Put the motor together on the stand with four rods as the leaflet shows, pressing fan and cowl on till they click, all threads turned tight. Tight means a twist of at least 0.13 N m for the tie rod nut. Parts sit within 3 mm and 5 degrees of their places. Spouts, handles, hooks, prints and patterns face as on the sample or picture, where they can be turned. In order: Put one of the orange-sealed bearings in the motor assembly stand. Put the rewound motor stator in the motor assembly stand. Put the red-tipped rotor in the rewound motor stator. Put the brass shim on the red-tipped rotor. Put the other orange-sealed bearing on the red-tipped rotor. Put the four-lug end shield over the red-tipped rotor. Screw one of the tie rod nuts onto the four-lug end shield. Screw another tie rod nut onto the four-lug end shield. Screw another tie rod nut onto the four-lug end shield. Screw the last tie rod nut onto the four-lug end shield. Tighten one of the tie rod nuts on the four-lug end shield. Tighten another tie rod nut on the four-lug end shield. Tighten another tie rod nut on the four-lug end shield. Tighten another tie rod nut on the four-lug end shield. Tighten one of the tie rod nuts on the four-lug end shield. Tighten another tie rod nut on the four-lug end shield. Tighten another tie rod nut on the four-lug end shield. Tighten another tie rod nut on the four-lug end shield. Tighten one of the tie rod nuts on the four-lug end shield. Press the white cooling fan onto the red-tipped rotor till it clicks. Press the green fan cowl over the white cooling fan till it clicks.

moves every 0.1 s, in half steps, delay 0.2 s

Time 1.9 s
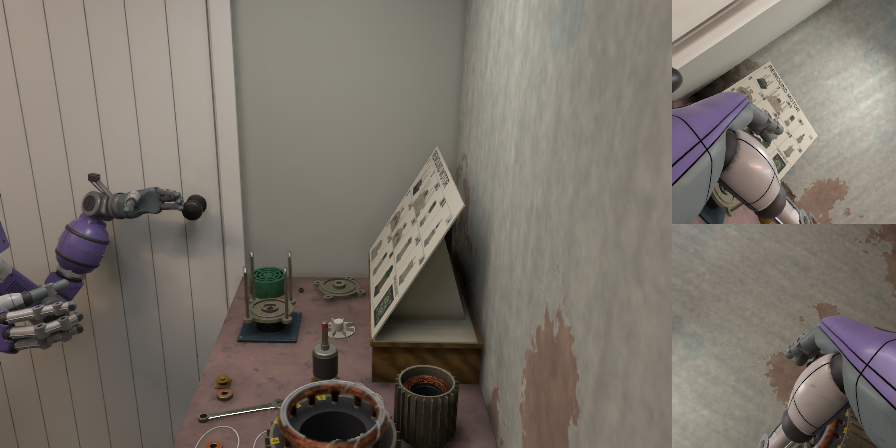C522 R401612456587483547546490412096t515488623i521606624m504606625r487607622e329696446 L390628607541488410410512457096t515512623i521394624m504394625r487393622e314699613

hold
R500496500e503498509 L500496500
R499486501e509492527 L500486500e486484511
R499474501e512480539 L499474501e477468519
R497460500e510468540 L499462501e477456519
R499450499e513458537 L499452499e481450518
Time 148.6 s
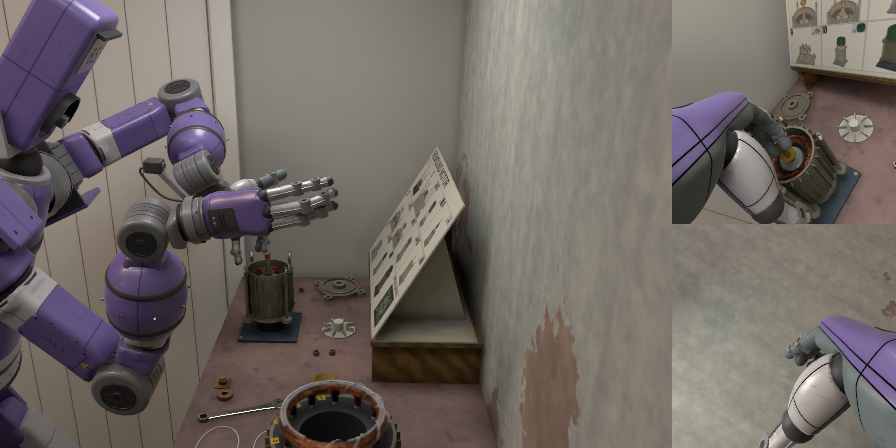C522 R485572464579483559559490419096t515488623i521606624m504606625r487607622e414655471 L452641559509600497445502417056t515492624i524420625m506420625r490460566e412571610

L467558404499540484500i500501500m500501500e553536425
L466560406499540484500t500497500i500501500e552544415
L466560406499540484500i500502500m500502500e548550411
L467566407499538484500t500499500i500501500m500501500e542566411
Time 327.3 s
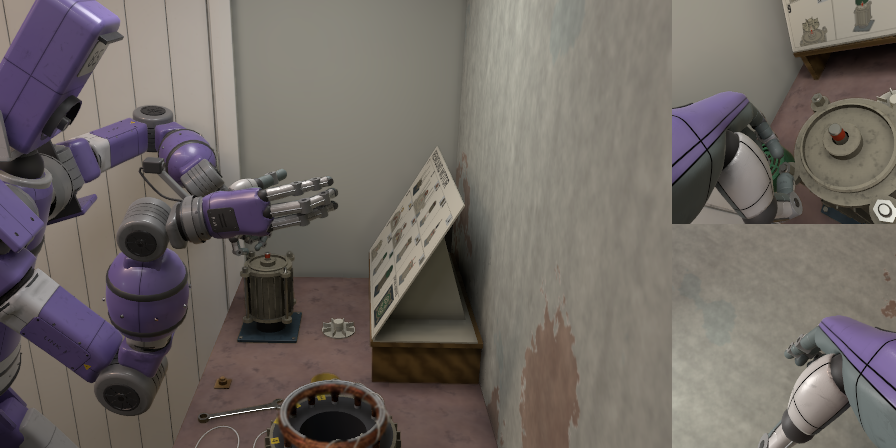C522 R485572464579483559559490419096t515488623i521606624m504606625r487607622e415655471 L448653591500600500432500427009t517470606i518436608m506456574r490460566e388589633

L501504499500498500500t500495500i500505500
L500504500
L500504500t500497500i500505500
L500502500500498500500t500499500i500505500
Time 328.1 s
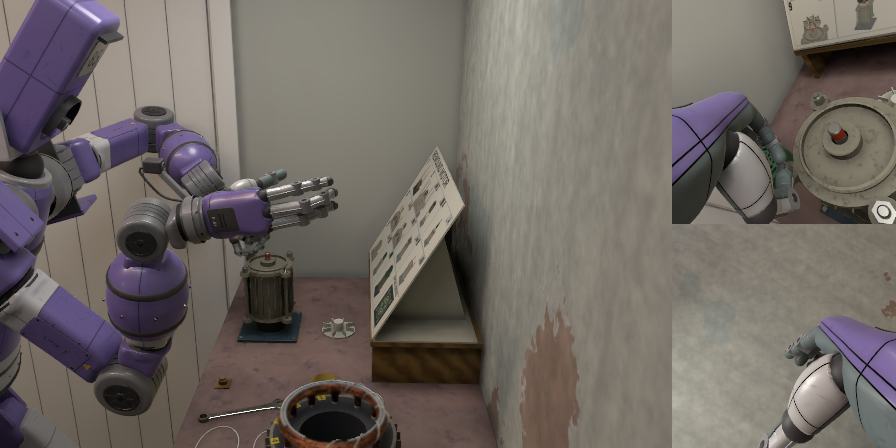C522 R485572464579483559559490420096t515488623i521606624m504606625r487607622e415655471 L448654591500600500431500428002t517467606i518443609m506456574r490460566e388590632

L501500499500598500500m500500497r500500497
L501500499500600500500t500493497i501508496m500500497r500500497
L501502499500598500500t501493497m500500497r500500497
L501500499499592499500m500500497r500500497
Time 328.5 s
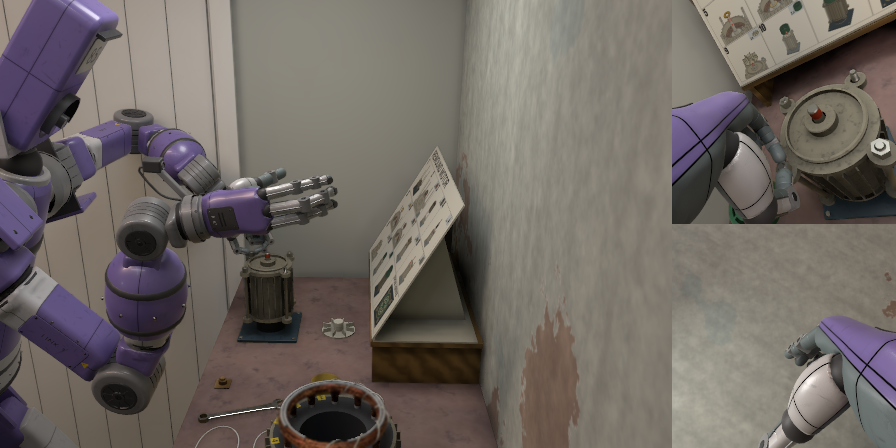C522 R485572464579482559559490420096t515488623i521606624m504606625r487607622e414655471 L449654591499600500403499478001t518466606i518443608m507456571r490460563e374592637

L501500499499584499500m500500497r500500497
L501502499500582500500
L501502499500582500500m500500497r500499498
L501502499500584500500e533488497
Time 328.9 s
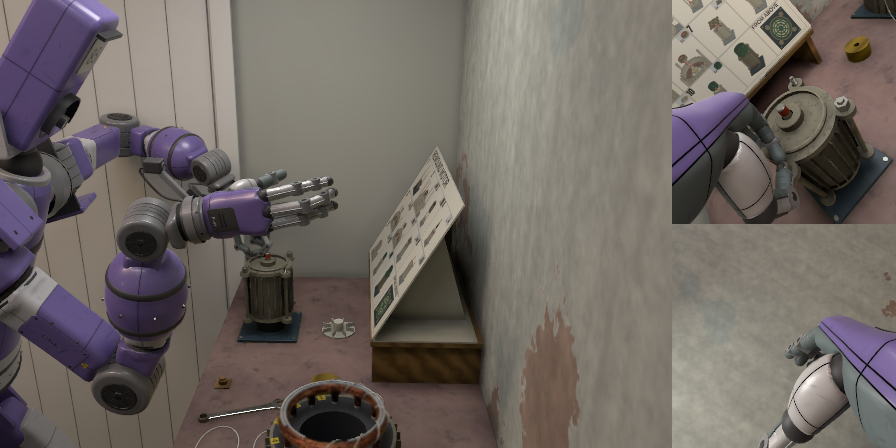C522 R485572464579483559559490420096t515488623i521606624m504606625r487607622e414655471 L449654590499600500409499542001t518466606i518443608m507456567r490460559e365594639

L500502497500588500500m500500497r500499498
L500502497500598500500
L499502496500608500500
L499502496500612500500t500493496m500499499r500498499
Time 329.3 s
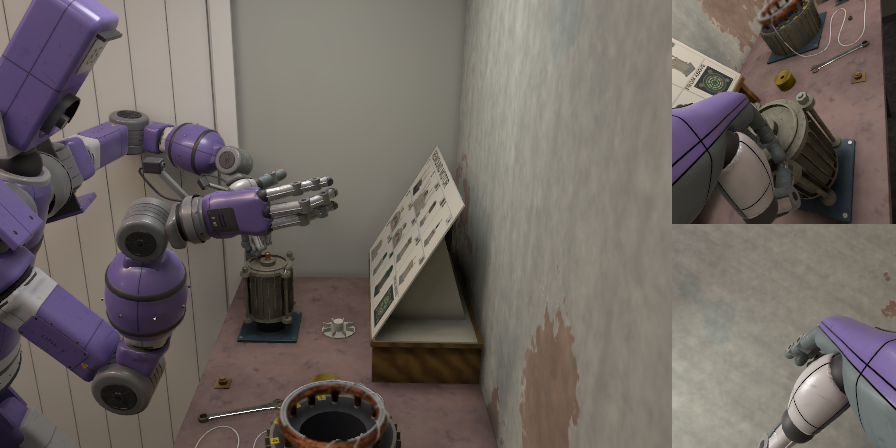C522 R485572464579483559558490419096t515488623i521606624m504606625r487607622e414655471 L449654590500600500452500588001t518466606i518443608m507456564r490459557e371593638

L499502496500612500500
L497500497501612501500
L497500497501600501500e579498455
L497500497501580501500
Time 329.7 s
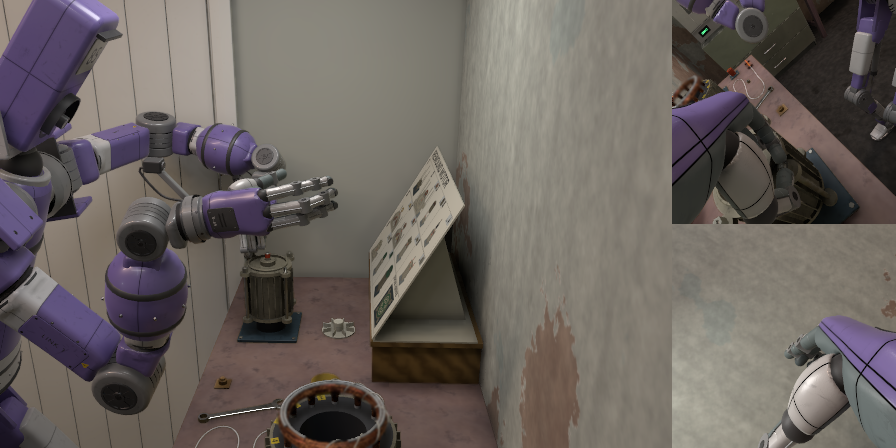C522 R485572464579483559558490419096t515488623i521606624m504606625r487607622e414655472 L449654589501600499530500595002t518466606i518443608m507455563r490457555e389593632

L499500499501554501500
L499500499503526503500
hold
L499500499503502500500
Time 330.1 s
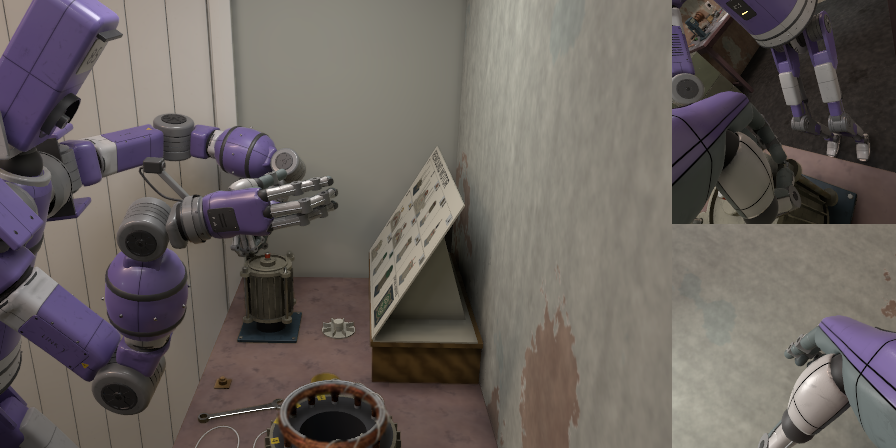C522 R485572464579482559559490419096t515488623i521606624m504606625r487607622e414655472 L449654589500600499573501569002t518466606i518443608m507455563r490457555e401593625

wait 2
Lt500496498i501504498
L499498499t500499500i500501500
Lt500501500i500499500
L500496500t500502500i500498500
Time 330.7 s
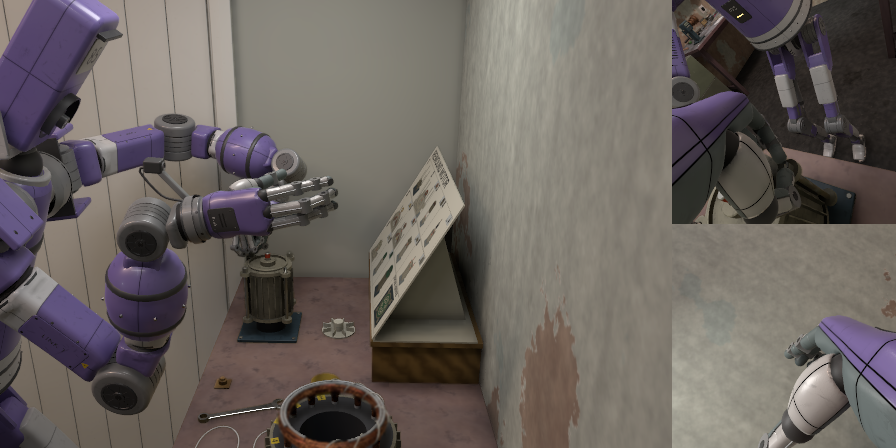C522 R485572464579483559559490420096t515488623i521606624m504606625r487607622e414655472 L449654589500600500573500568002t518466606i518443608m507455563r490457555e402593624

L500488500t500503500i500497500
L500476500t500503500i499496500m500500501
L499452501t499505500i499493500m500501505r500502505e496476501
L499432496t499503500i499494500m500502507r500501505
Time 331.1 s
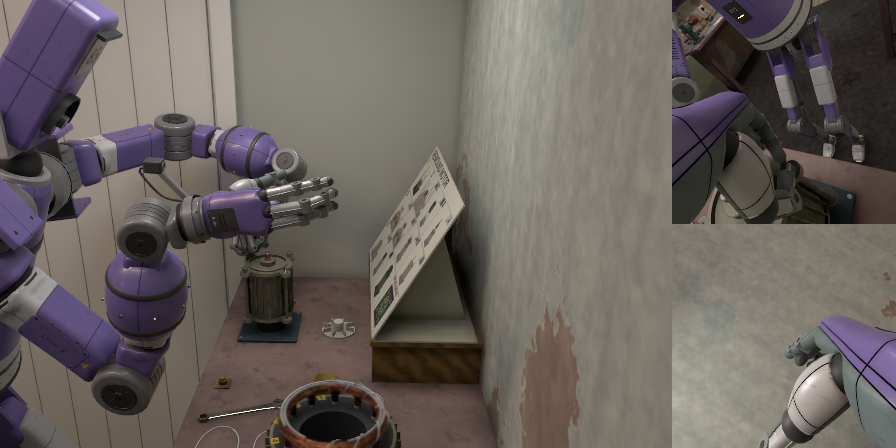C522 R485572464579483559559490419096t515488623i521606624m504606625r487607622e414655471 L449652589500600500574500568005t519468606i519441608m507455563r490457555e402592624

L499436467499496499500m500502508r500501505
L499460435496492498500m500500506r500501505
L497494409494492497500m500499504r500501505e514496489
L496522394493490496500r500501504e517500486
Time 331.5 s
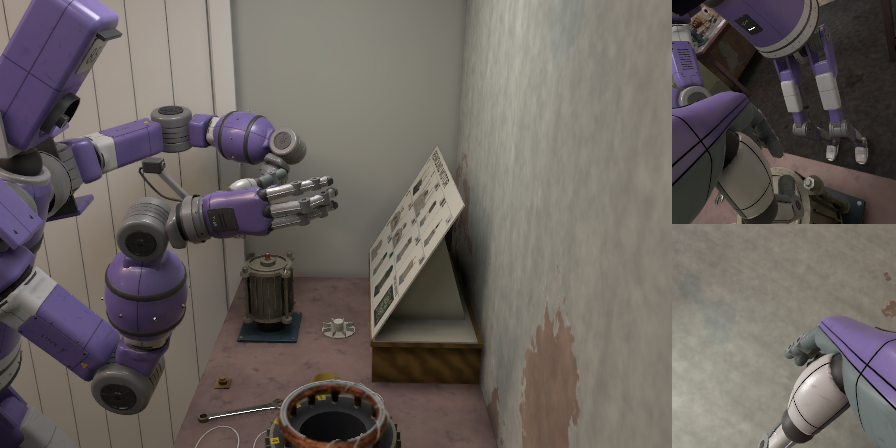C522 R485572464579482559559490420096t515488623i521606624m504606625r487607622e414655472 L449641586501600500573500569011t518473607i517435608m507457569r490458560e401587624

L496536388493488496500m500500502e526510481
L496536388493488496500e530514477
L496540388493488496500e529514475
L496536388492488494500e532512470
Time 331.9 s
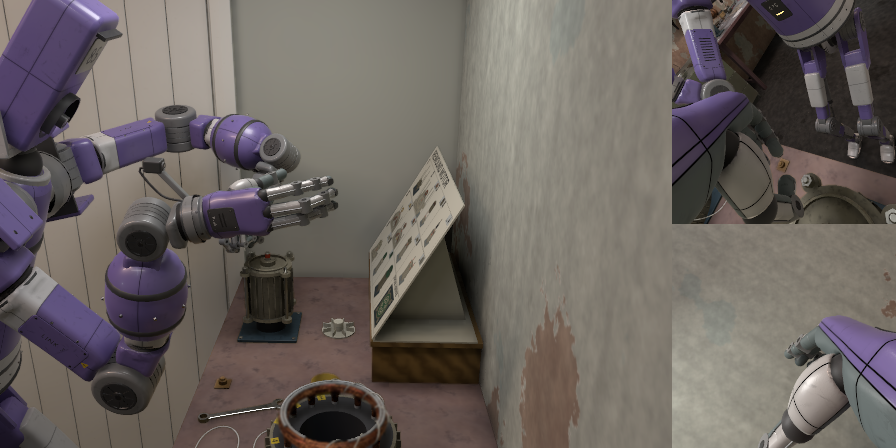C522 R485572464579482559559490419096t515488623i521606624m504606625r487607622e414655472 L448643565503600496567501574012t518472607i517434608m507456574r490459565e406587621

L496538388492488494500e535518467
L496540388492488494500e538522461
L496538388490488495500e539520454
L497536387490488495500e543514443
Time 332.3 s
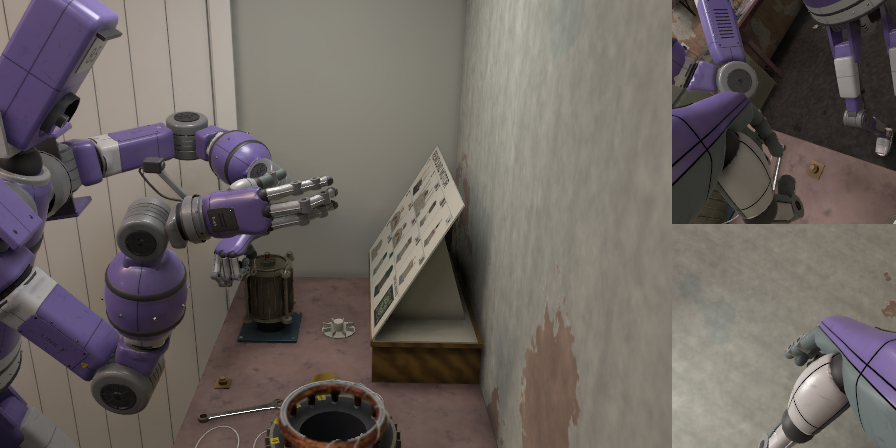C522 R485572464579483559559490419096t515488623i521606624m504606625r487607622e414655472 L447651540507599492561502579012t518472607i517434608m507457574r490459566e413590614

L496540388490488495500e541518439
L497538390492488494500e538520436
L497540387492488494500e539520427
L496540385490488495500e536520422
